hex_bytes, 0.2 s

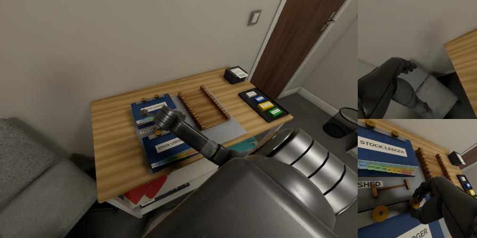R -26 579 429, 0 100 0, 30 0 96, 21, tips 15 29 124, 23 66 125, 6 64 125, -10 43 56, -22 42 51. L -465 222 235, 0 100 0, 62 0 -79, 96, tips 15 12 123, 21 -106 124, 4 -106 125, -13 -107 122, -28 -104 102. Base. Head -38 50. Camera 662, 0 77 64, 100 0 0

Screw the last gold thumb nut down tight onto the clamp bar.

80A80A8037FE7FB38DBF57FC7D98037FF81D8037FF8228048008008008008008007F87FB803800800800000800800800800800800800800800800800800800800800800800800800800
